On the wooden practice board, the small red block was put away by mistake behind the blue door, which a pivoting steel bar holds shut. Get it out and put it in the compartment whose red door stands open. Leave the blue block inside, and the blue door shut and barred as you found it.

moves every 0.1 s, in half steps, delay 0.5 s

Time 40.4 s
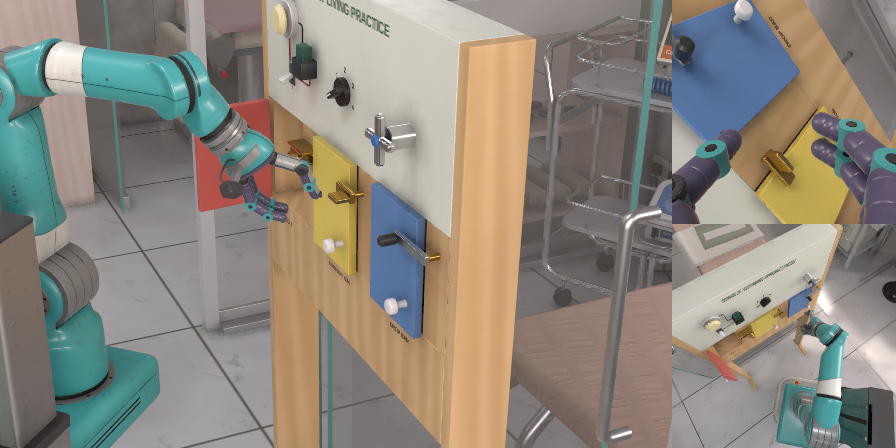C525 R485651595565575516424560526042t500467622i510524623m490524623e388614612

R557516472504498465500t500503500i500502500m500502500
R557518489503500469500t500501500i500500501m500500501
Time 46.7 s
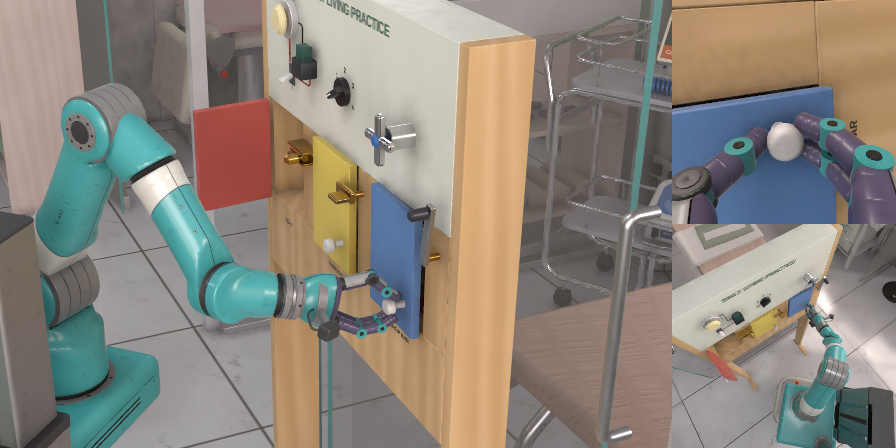C525 R513682580594525522475597496013t500486622i510513624m490514623e420619593

R443498541486502522500i500497499
R450498550486500521500t500508497i500496499m500485494
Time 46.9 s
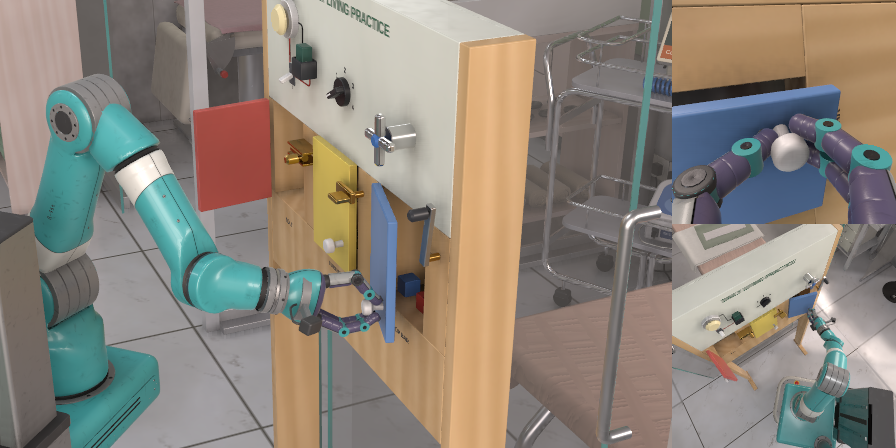C525 R506681580593532519469595491006t500491620i510508622m490514623e413616597

R457498555486500521500
R469498551489500517500
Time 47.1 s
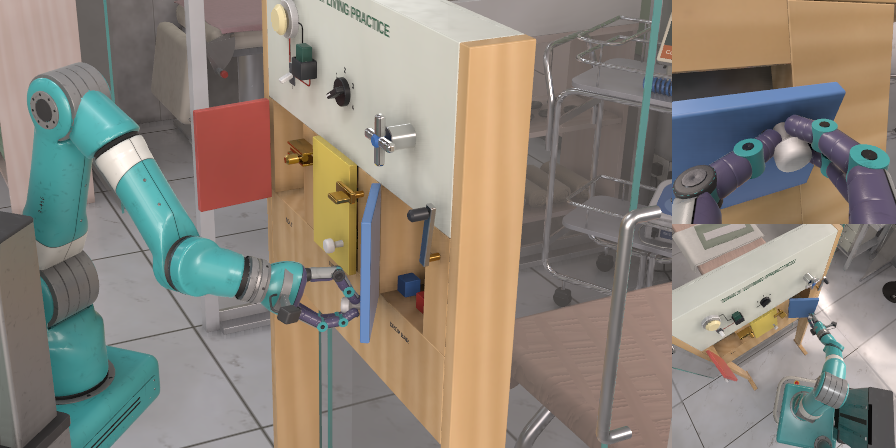C525 R501681581592537516465593488005t500492620i510507621m490515624e410615599

R480498544491500514500t500508497i500497500m500490496
R490498528t500504499i500499500m500497499
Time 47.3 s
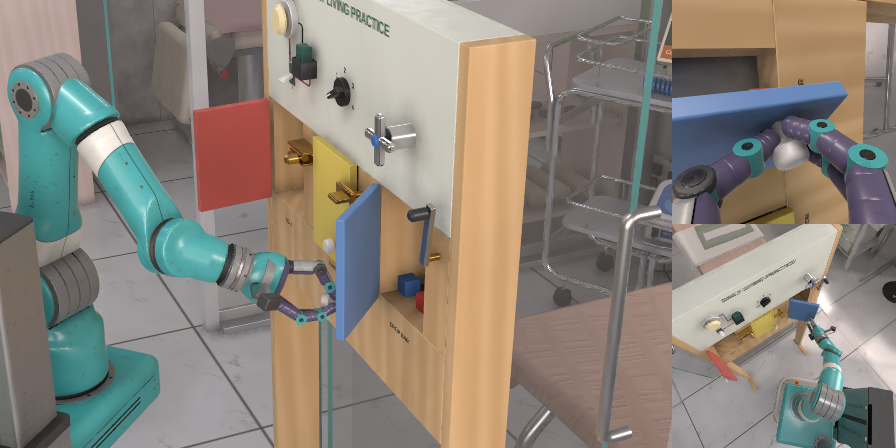C525 R495681584589544513458589484005t500491620i510505620m490515624e402614605

Rt500501499i500501500m500502500
Rt500500499i500502500m500503500
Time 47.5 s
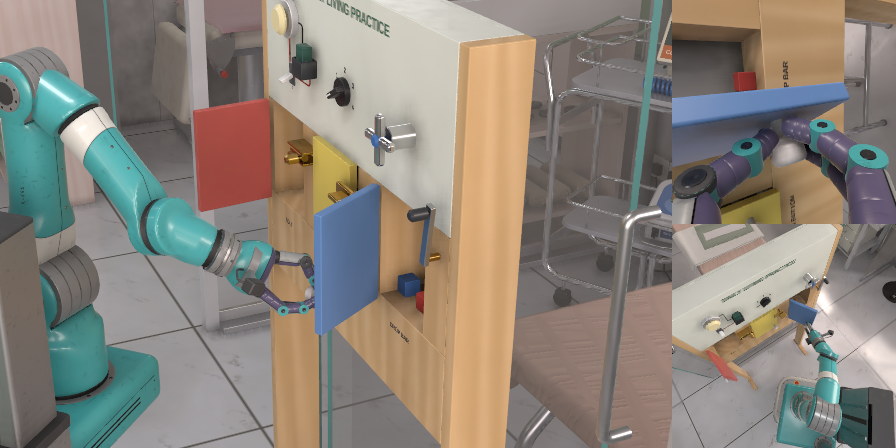C525 R489681589586551509452585479007t500489621i510505620m490515624e394613610

Rt500498499i500503500m500504500
Rt500497499i500504500m500504500
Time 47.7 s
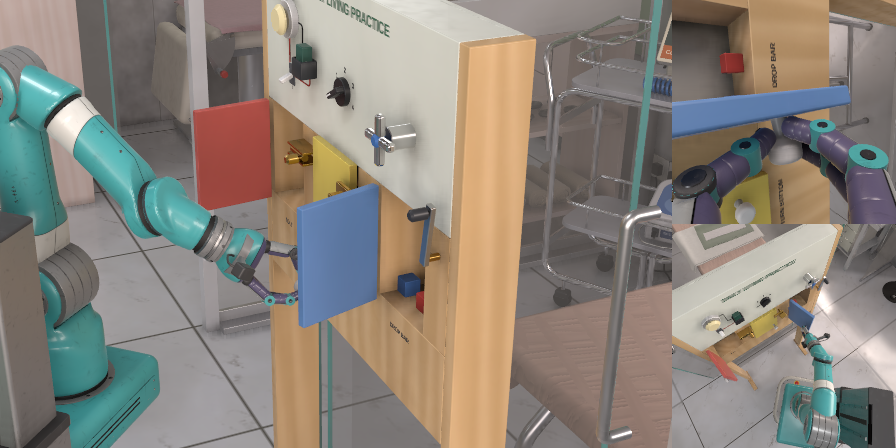C525 R485681594582557506446581476008t500488622i510506620m490514623e387614612

R500500500t500490499i500514502m500508499
Rt500489500i500518503m500505500
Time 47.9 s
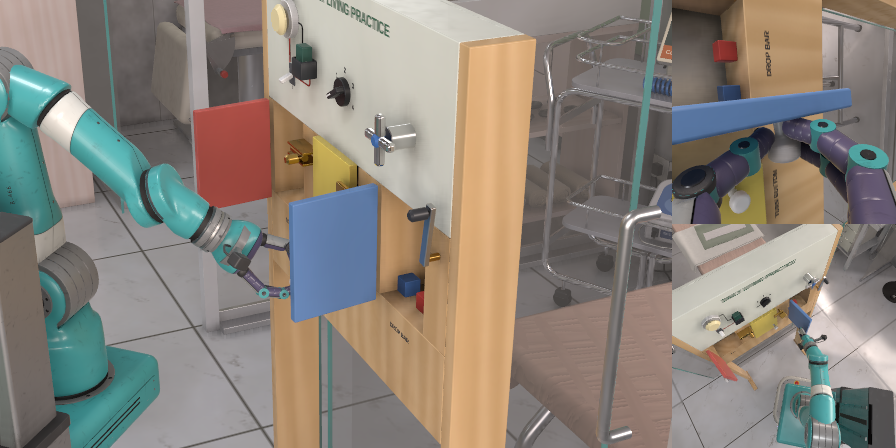C525 R484681597580559505444579475009t500487623i510506620m490514623e384615613

R500500500t500492500i500513502
Rt500497500m500501500
